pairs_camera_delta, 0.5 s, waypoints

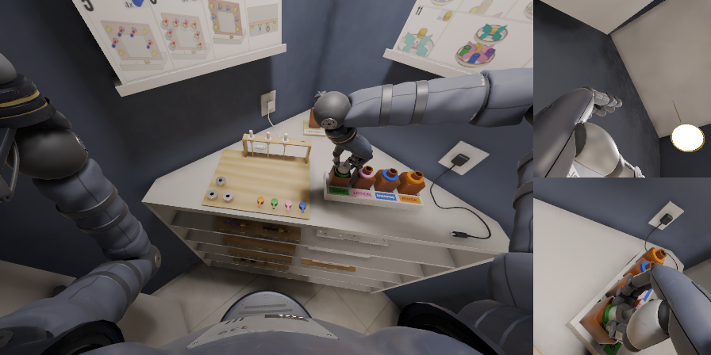R 232 -39 549, -1 62 79, 99 -10 9, 21, tips 17 28 124, 23 61 124, 6 68 126, -11 43 56, -22 42 51. L -232 -189 96, 62 -71 -33, 67 26 70, 96, tips 15 12 123, 21 -106 124, 4 -106 125, -13 -107 122, -28 -104 102. Camera 1392, 0 -62 -78

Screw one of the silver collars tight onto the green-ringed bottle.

R: position x=+0 y=+0 z=-1 rotation rx=+0.1 ry=+0.0 rz=+0.1 grip=+6 thumb thumb_x=+0 thumb_y=-4 thumb_z=+0 index index_x=+0 index_y=+3 index_z=+1 middle middle_x=+0 middle_y=+3 middle_z=+0 ring ring_x=+0 ring_y=+0 ring_z=+0 little little_x=+1 little_y=+0 little_z=+0 | L: position x=+0 y=+1 z=-1
